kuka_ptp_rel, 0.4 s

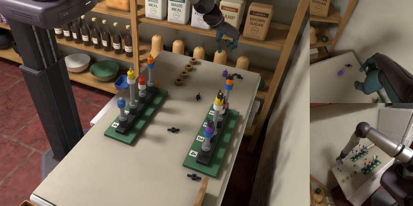R joints -23 67 5 72 24 4 -33, 650 322 169, 2 1 -100, 84 54 2, 17, tips 15 24 125, 16 69 125, 6 44 74, -10 41 66, -21 39 60. Torso joints 932. Base. Camera 870 -681 739, -36 66 -66, 88 48 0

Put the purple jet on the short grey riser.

PTP_REL {A1 -3.64, A2 12.90, A3 -2.39, A4 -13.16, A5 0.74, A6 0.07, A7 2.75}
